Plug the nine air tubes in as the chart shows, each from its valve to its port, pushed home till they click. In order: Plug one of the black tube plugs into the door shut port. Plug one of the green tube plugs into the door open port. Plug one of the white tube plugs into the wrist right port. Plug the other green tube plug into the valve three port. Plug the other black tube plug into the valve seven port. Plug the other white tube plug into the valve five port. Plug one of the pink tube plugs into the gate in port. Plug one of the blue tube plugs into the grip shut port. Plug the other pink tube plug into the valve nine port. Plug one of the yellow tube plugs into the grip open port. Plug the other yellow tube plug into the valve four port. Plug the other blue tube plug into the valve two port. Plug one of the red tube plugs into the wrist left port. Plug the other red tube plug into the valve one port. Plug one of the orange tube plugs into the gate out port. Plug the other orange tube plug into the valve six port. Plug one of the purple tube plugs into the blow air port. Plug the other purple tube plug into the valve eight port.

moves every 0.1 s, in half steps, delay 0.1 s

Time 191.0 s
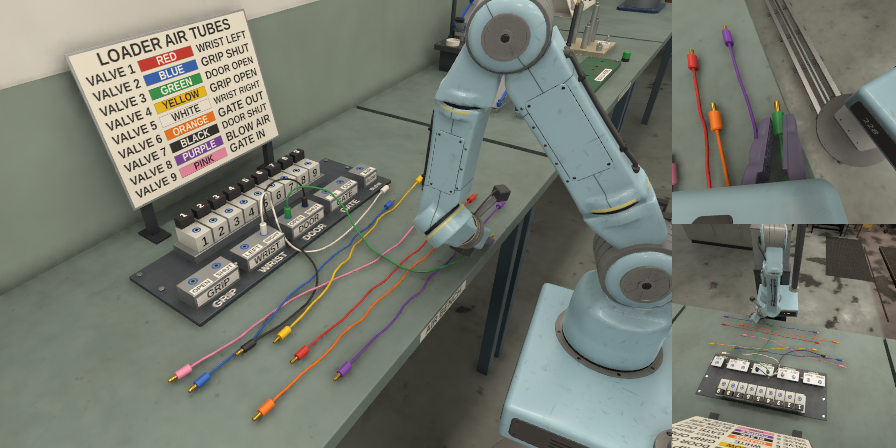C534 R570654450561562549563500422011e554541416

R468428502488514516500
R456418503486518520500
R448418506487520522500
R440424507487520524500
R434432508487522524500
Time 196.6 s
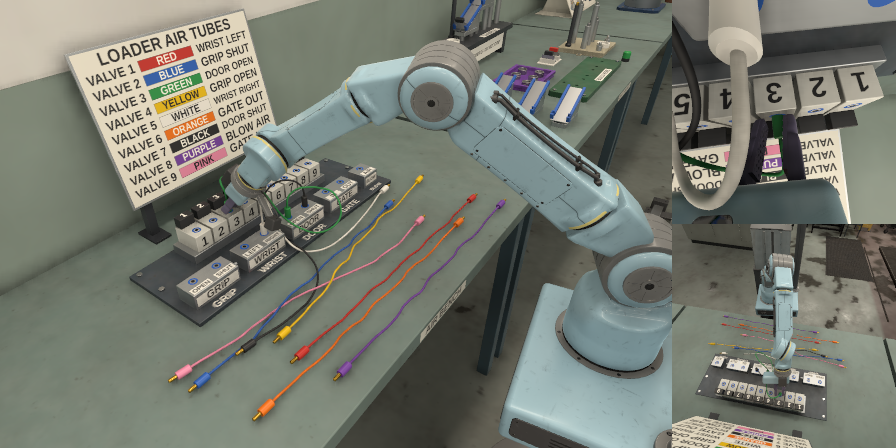C534 R438639465443576531452500412018e532561419

R507478491
R514460486
R520444485500502500500
R519422490498504498500
R513414492495508493500
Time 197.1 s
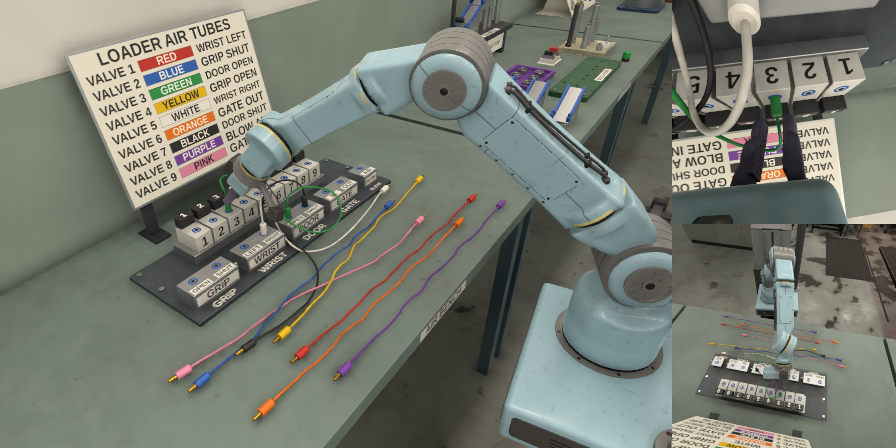C534 R441631462443576531452500412018e537555416

R507428487492518487500
R505444477488526483500
R506460467486528482500
R510470463483528480500
R509482457483530480500
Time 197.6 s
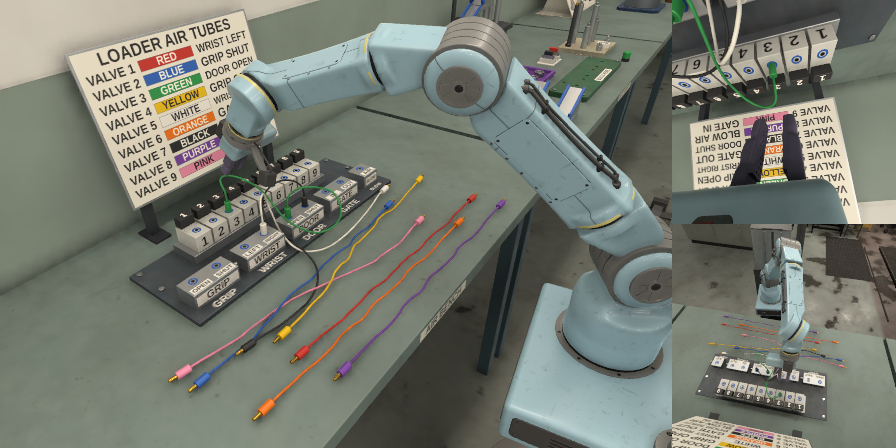C534 R443614458456584532439499421018e538552408

R509490457482530482500
R511496454480528484500
R511500456480528484500
R509502457480530484500
R509506459478530487500
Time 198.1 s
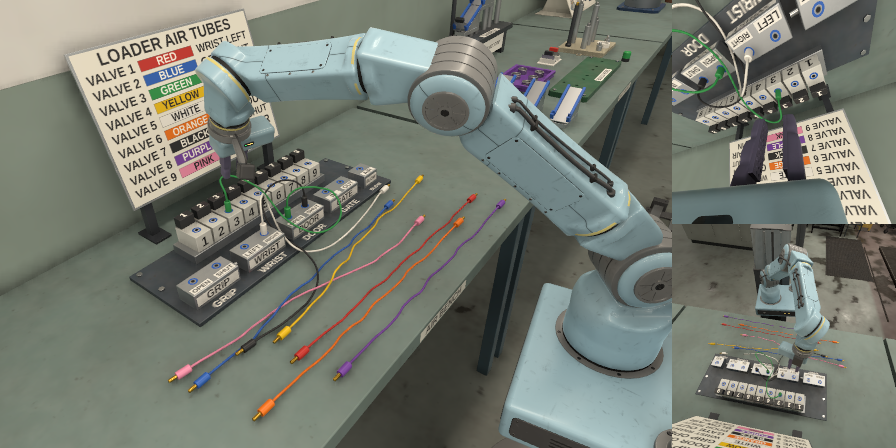C534 R447609445482595525418499442018e533557404

R511508460478528488500
R509510461476528489500
R509512459477528491500
R510512463477528493500
R510514463475528493500
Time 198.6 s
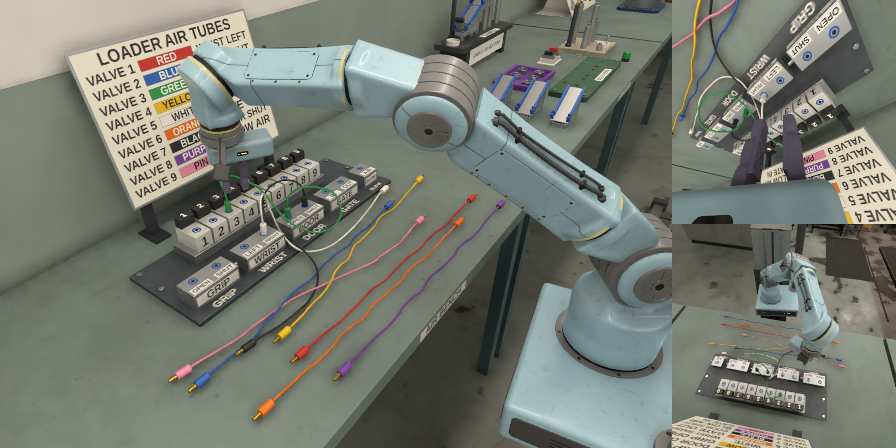C534 R449611434497600508406499467018e529562404

R510516465475528493500
R510516463475528495500
R512514462475528497500
R510516465476528499500
R510518467474528501500
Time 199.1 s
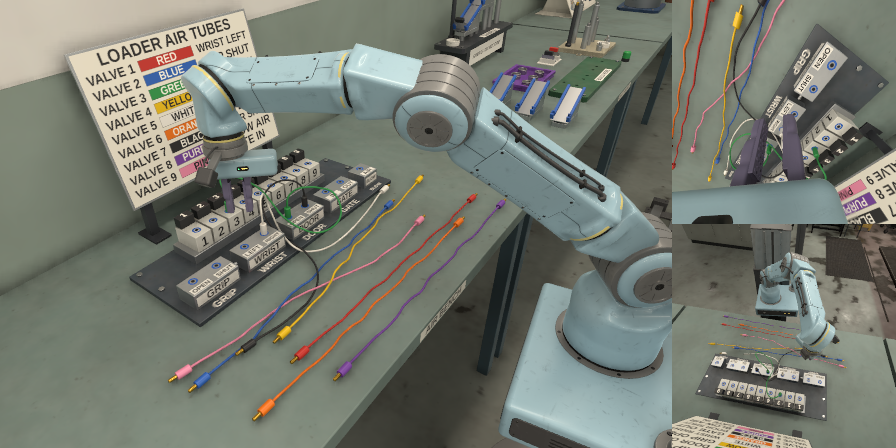C534 R452615424501599485400500494018e529562404

R510520467474528503500
R510520467476528503500
R510520465476528503500
R510522467476528505500e516480486
R510526469477528507500
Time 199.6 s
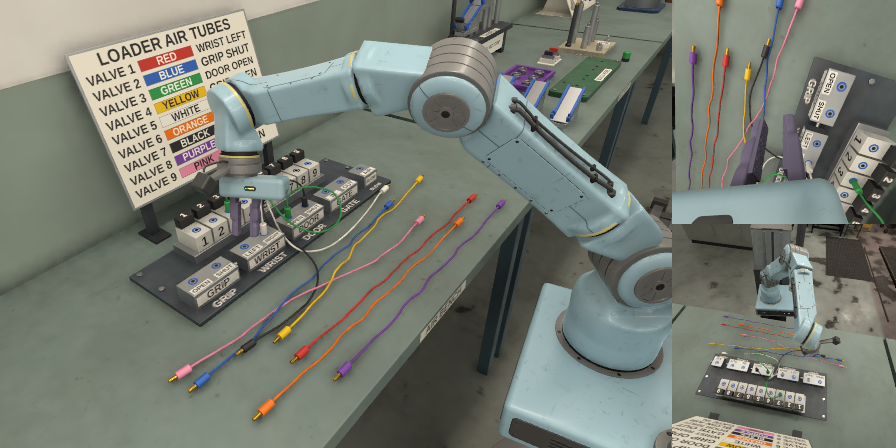C534 R455621414492592463402500522018e534556403

R510528469477528509500
R511530471477528511500
R512530468479528511500
R510534469479528511500
R511536471479528513500
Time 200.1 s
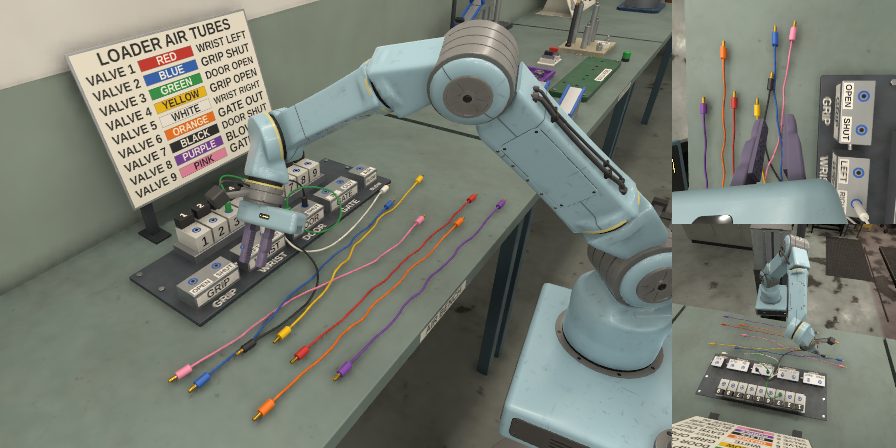C534 R458629405472581449412500548018e539550400

R509540473480528515500
R509540473482528516500
R506540479484524514500
R504536483487520512500
R503530488493514509500
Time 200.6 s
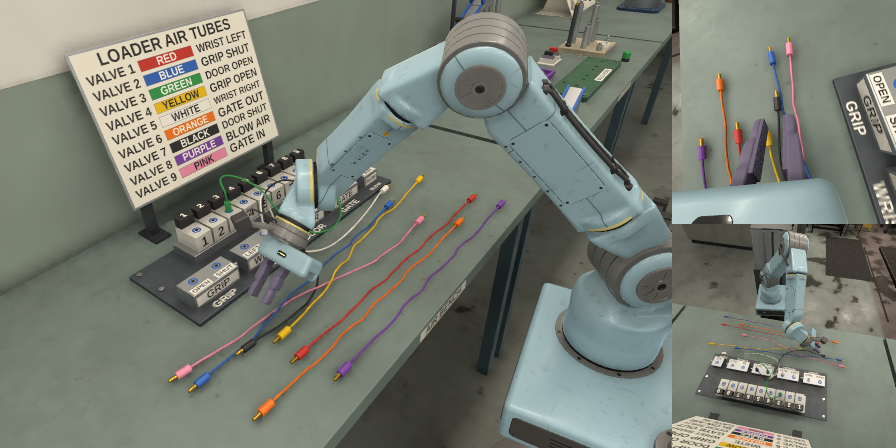C534 R461640398448566445427500569018e540549400

R503524488497508504500
R499516492
R498510496
hold
hold
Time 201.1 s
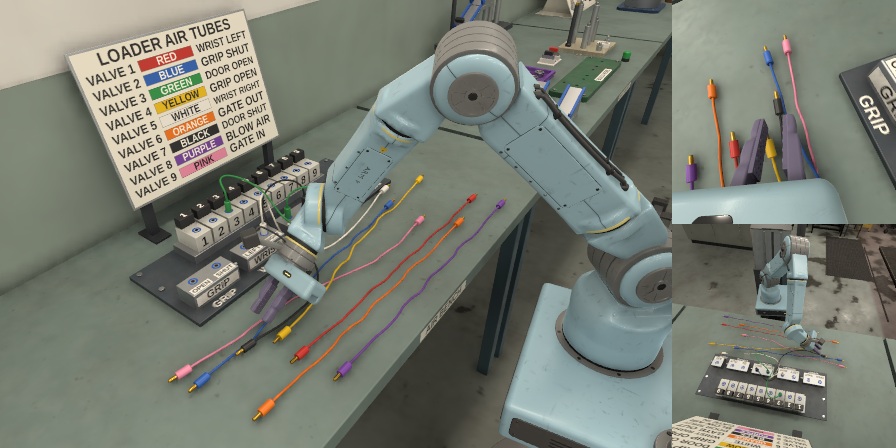C534 R461646395442562447433500574018e538551399

hold
R495504493498498500500
R488512483498496500500
R479526476500494500500
R477534473500492500500
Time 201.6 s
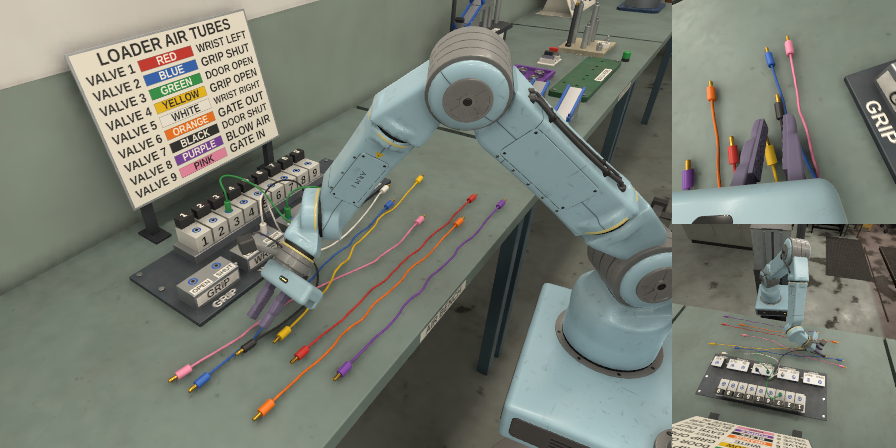C534 R459648393443561445431501572018e537552399

R482532482500494500500
R493524493
R498518498
R500512498
R505504495
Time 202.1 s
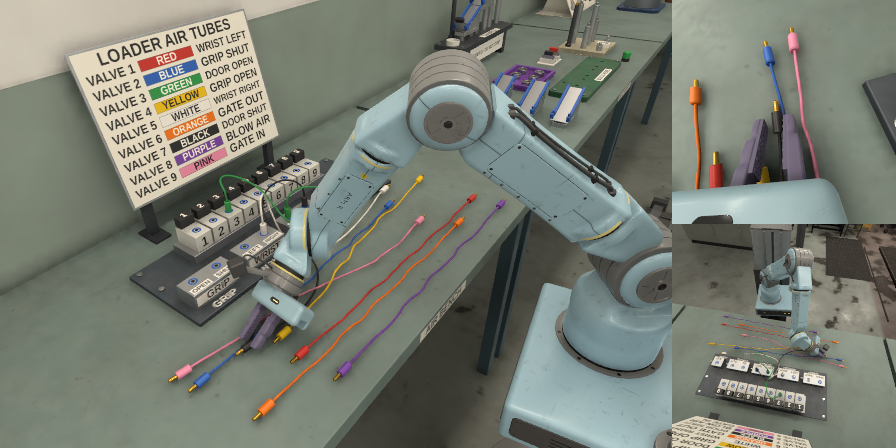C534 R456655389445562443429501570018e531559398

R511502491
R513502488
R511502489
hold
hold
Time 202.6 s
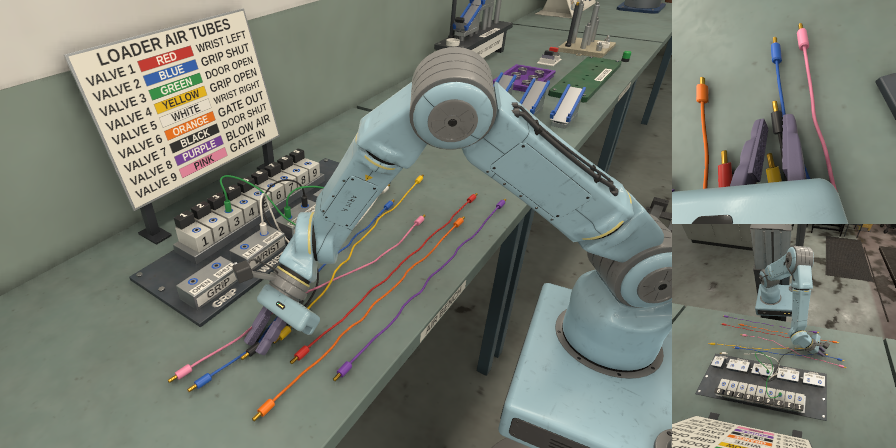C534 R459655387445561443429501570018e532558397

R500506500e495504493
hold
R500506500
R500508500
R500508500500498500481
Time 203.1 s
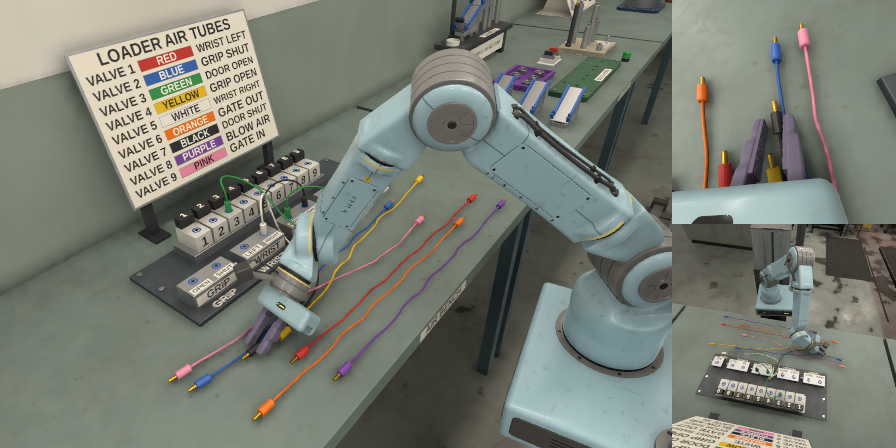C534 R459655387445561443429501570018e531558397

hold
hold
hold
hold
hold
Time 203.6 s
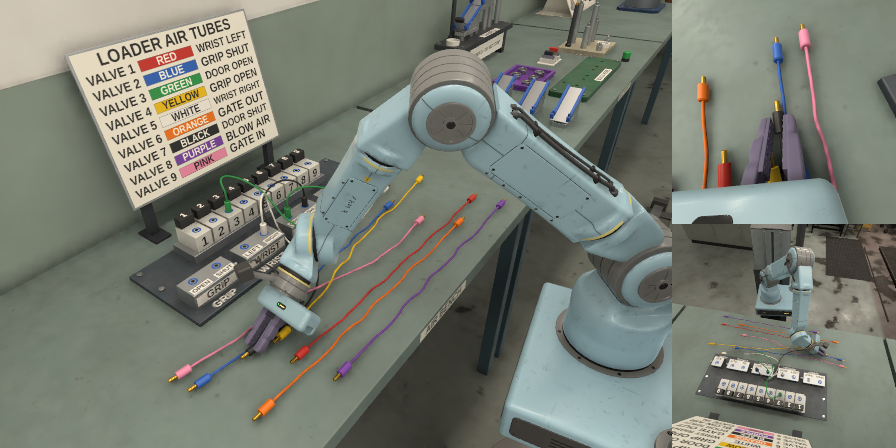C534 R459655387445560442428501569011e531558397

hold
hold
R500490502
R500472504500498500500
R501450510503492496500
R502438518511484491500
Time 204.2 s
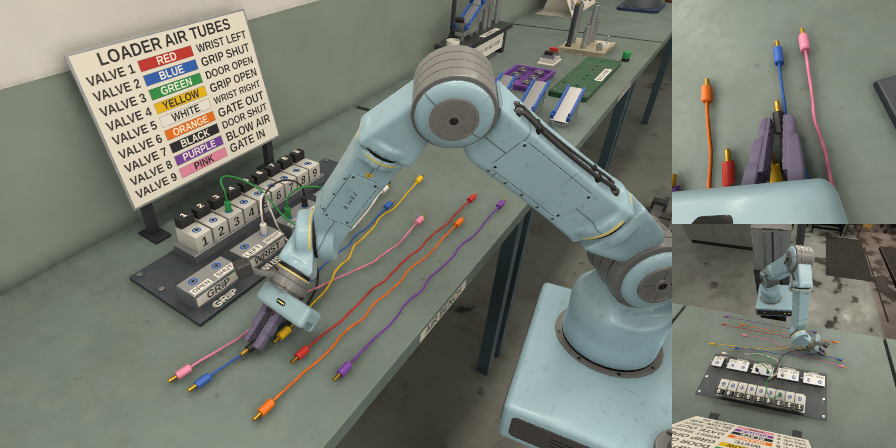C534 R459654387445561442428501569011e533556397

R503428526516480486500
R504424532520476483500
R505426538520474485500
R505430544522476485500
R506438546522476485500
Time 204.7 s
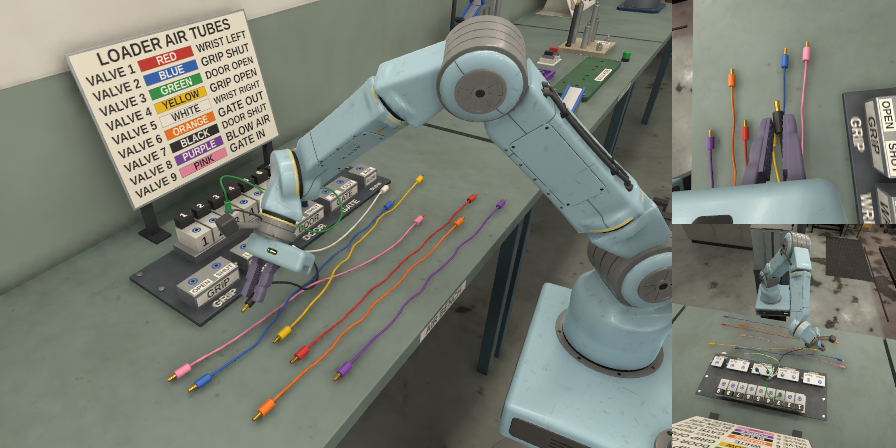C534 R459635394462573443417500556011e540549398

R506442546523476487500
R506448554525476489500
R507454556525476491500
R507462558523476491500
R507468558523476491500
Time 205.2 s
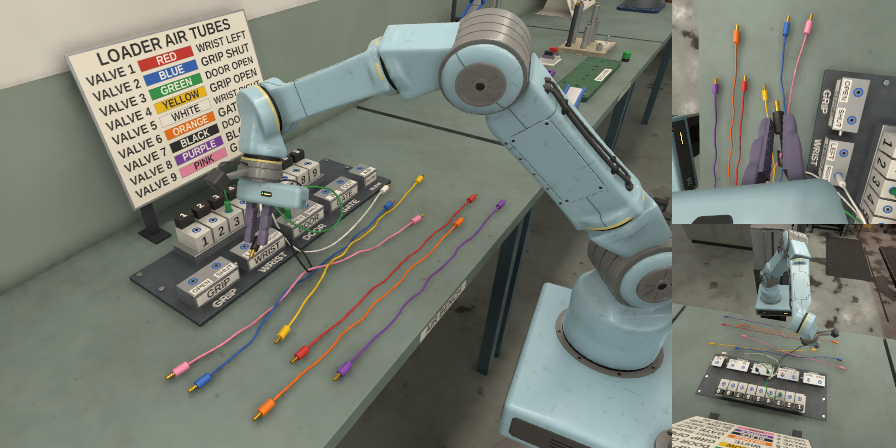C534 R461617409485589457406500533011e541548401

R507472562525476493500
R508476564526474495500
R508482564526474497500
R508486564526476497500
R510488563526476499500
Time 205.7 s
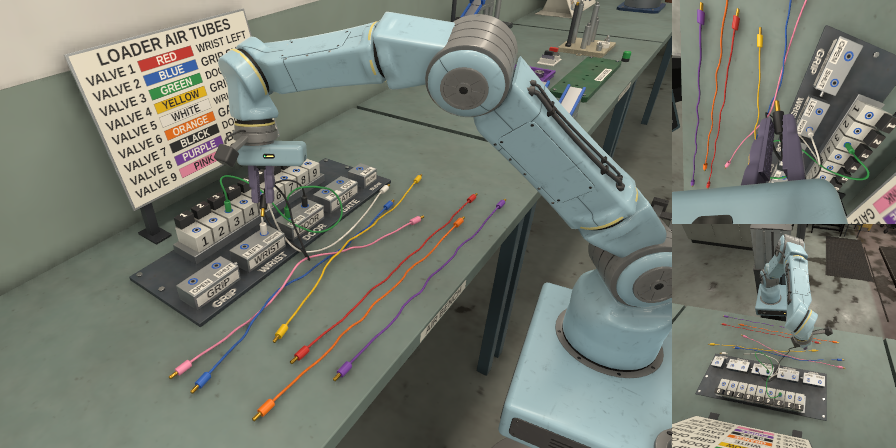C534 R463610426498597477400500510011e539551405

R510490565526476501500e498504502
R510492567526476501500e500502500
R508496566526476501500
R508496569527476503500
R510498567527476505500
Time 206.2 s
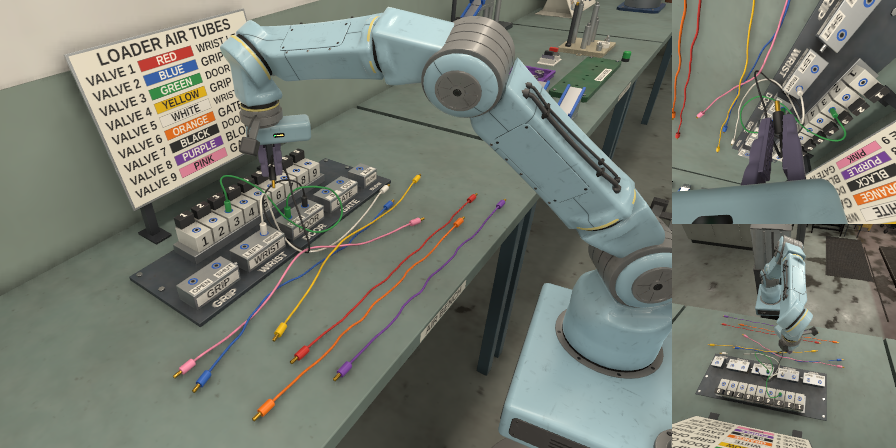C534 R465608445501600502401501486011e538551407

R510500567525476507500
R508502569525476509500
R507504572525476509500
R505506574525476509500
R503512574524476511500
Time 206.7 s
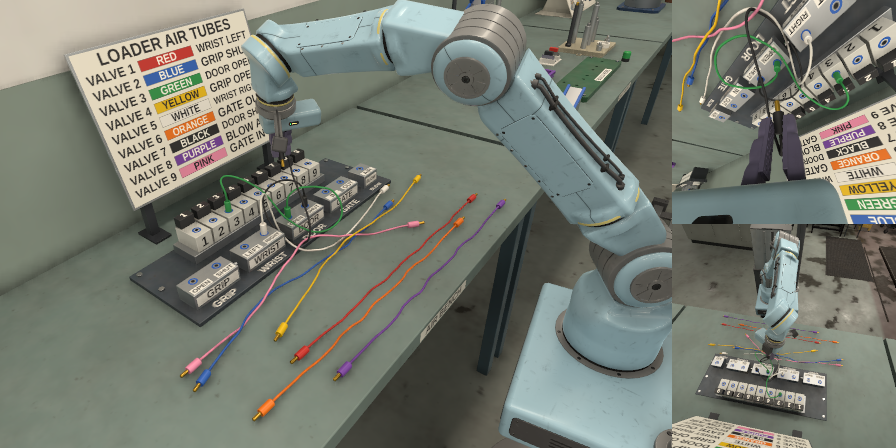C534 R468608464491596525407500463011e542548410

R501518574524476513500
R499522575524476513500
R493532575522476515500
R489546572520476516500
R486560566520478516500
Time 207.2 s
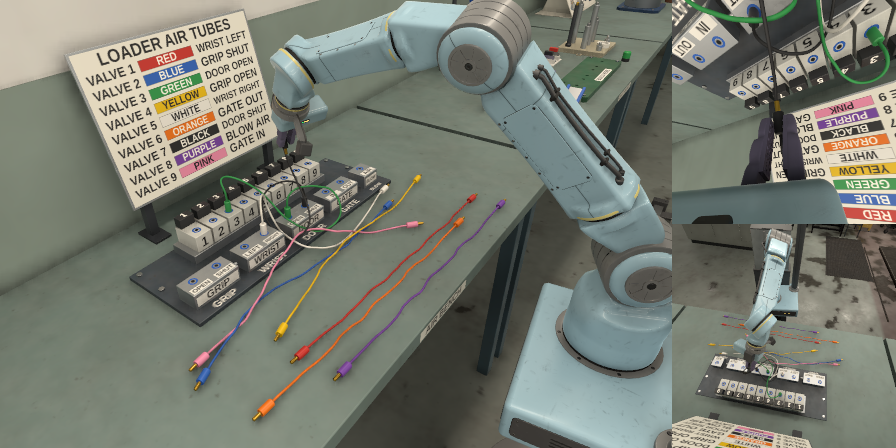C534 R467613485472587541418500443011e545547417

R488564548513486510500
R490564533505494505500
R492552519
R497536508500500502500
R498520502
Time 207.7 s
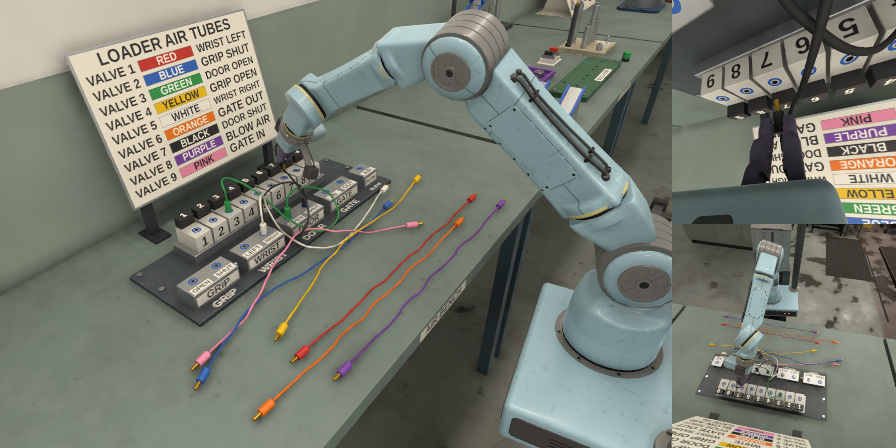C534 R464629497461580545425500434011e542554426

R498510500
hold
hold
hold
R500504500
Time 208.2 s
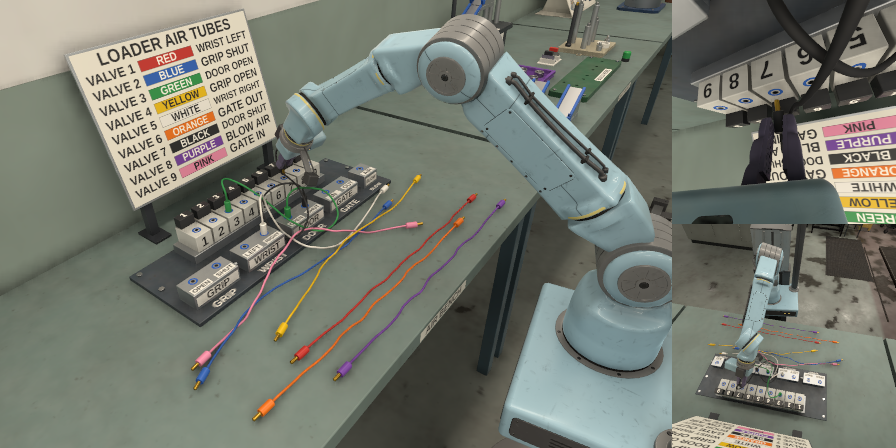C534 R464632497460580545425500434011e541555427

R500510500500500502500
R500514500
R500516500
R500520500
R500524500
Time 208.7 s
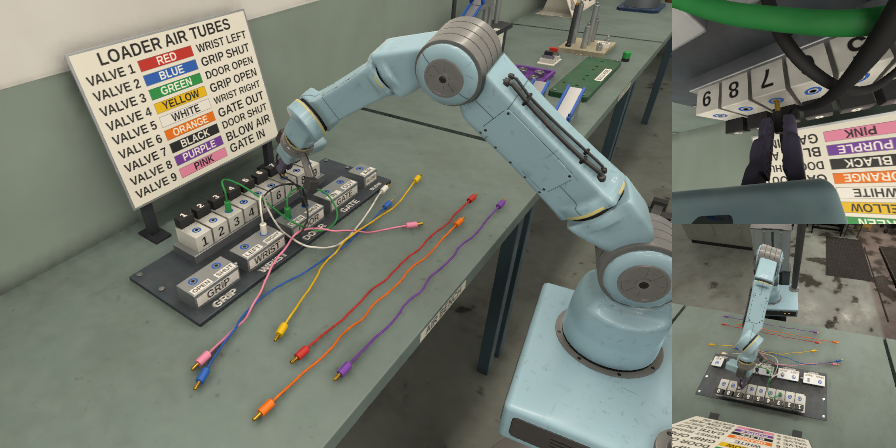C534 R464635497459579545425499434011e540556427

R500538500
R500548500
R504542500
R504528498
hold
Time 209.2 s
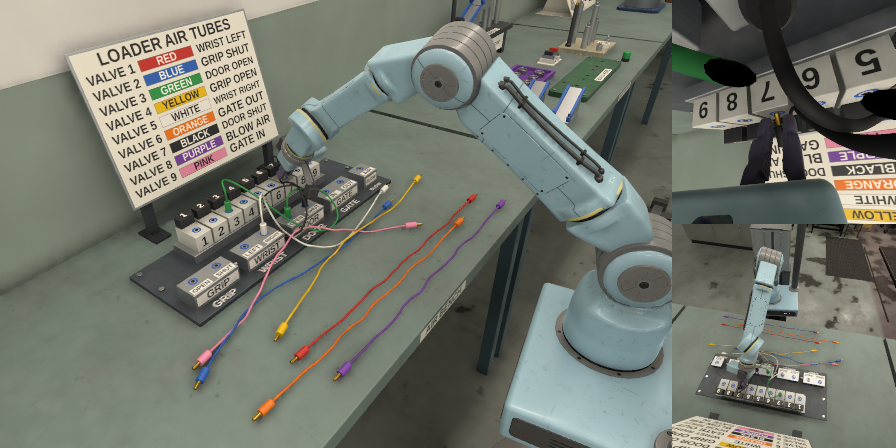C534 R463639498458578546425499433012e539557428

hold
hold
hold
hold
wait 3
R502494498498502498500
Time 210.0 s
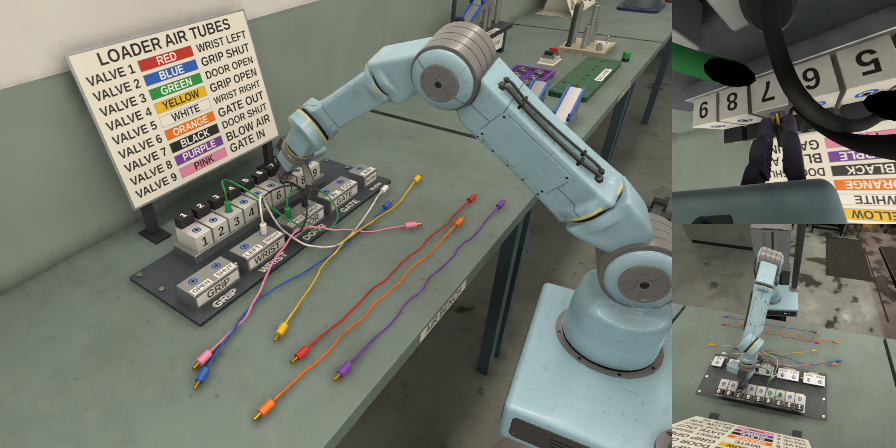C534 R463639498458578547425500433011e539557428

R502470498
R504452485496508497500
R510454469491516493500
R514470450485522490500
R519482439482526486500
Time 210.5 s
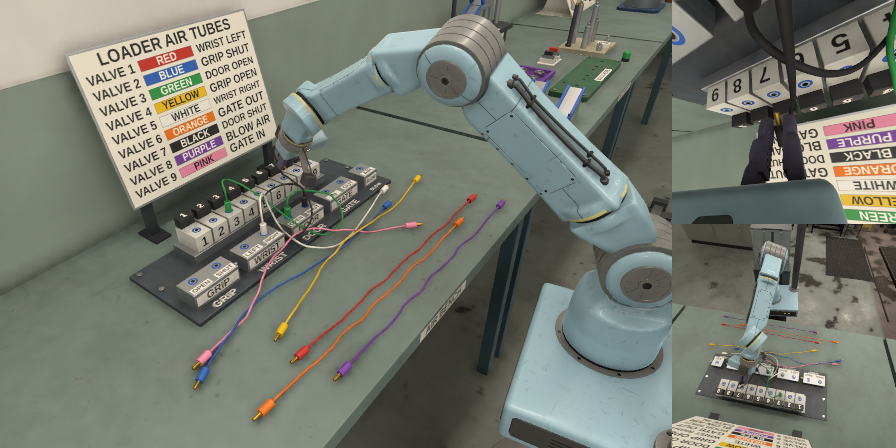C534 R465630493465582545420499440011e540554423

R520490435480528486500
R518496435478528488500
R519498439476528489500
R519498441476528489500
R519500441477528491500
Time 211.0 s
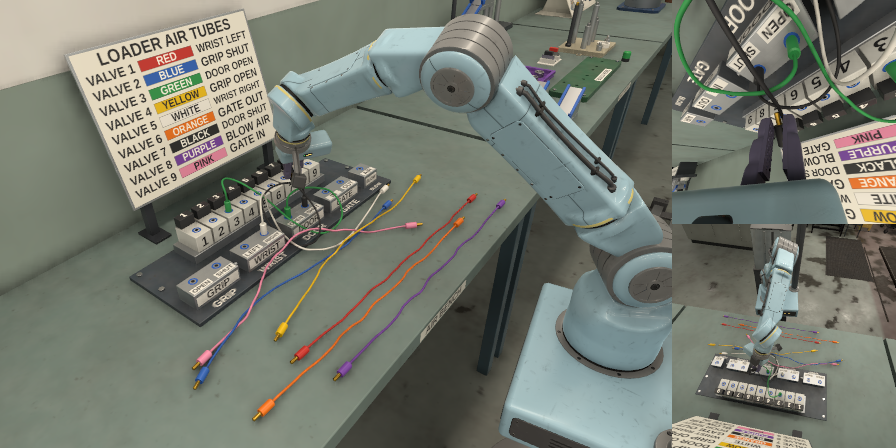C534 R471628476486593534407499463011e539552412

R517500442477528493500
R517502444477528495500
R518502447475528495500
R518502447475528497500
R516502446475526497500
